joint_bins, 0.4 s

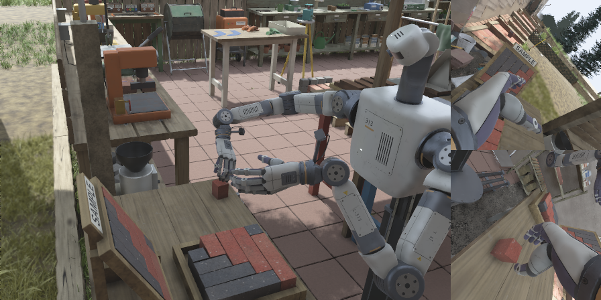R joints 7 72 -13 92 113 -70 -110, 466 -423 99, 38 6 -92, -15 99 0, 62, tips 15 8 124, 21 85 125, 4 86 125, -13 86 121, -27 89 109. L joints 34 15 -31 127 11 -67 109, 562 -4 378, 43 -89 -16, -90 -44 3, 96, tips 15 12 123, 21 -106 124, 4 -106 125, -13 -107 122, -28 -104 102. Torso joints 782. Base. Camera 977 821 887, -35 -82 -45, -93 37 4

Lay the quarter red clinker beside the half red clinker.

128 119 123 121 121 131 122 166 128 128 128 128 128 128 128 128 128 128 128 128 128 127 128 128 128 128 128 128 128 128 255 128 128 128 128 128 128 128 128 128 128 128 128 128 128 128 128 128 128 128
